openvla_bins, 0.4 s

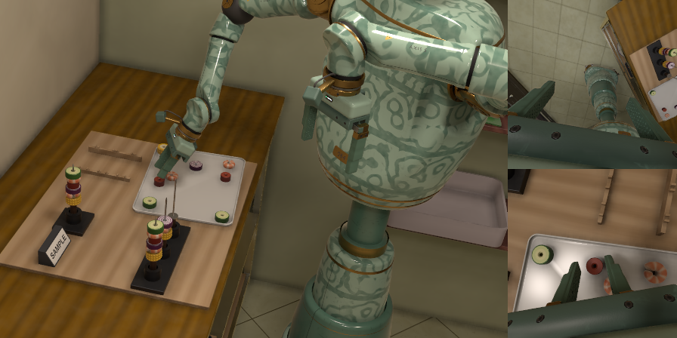R -256 0 2149, -58 75 33, -25 -55 80, 38. L 132 -35 1372, -12 83 54, -58 -50 64, 110. Base. Camera 1254, 12 -83 -54

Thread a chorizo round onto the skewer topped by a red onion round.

126 139 135 128 128 128 88 128 128 128 128 128 128 255 128 128 128
